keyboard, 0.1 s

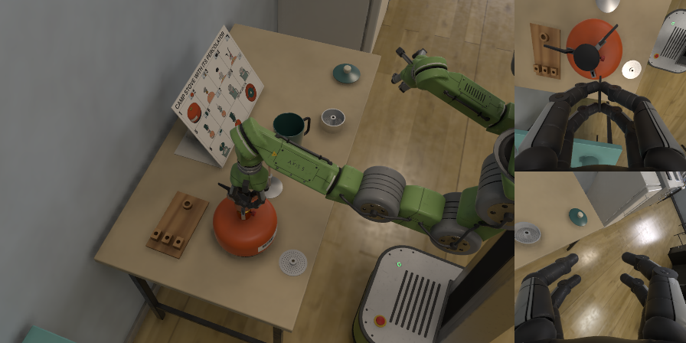R 440 1054 1084, 7 67 74, 69 -57 45, 63, tips 18 -39 147, 18 40 147, -18 39 146, -18 -39 146. L -53 1083 649, -5 100 -2, 97 5 -22, 0, tips 18 6 146, 18 -8 146, -18 -7 146, -18 6 145. Base. Camera 1382, -2 83 56, 100 3 0

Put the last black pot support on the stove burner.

L> a1 f6 s1 k1 q4
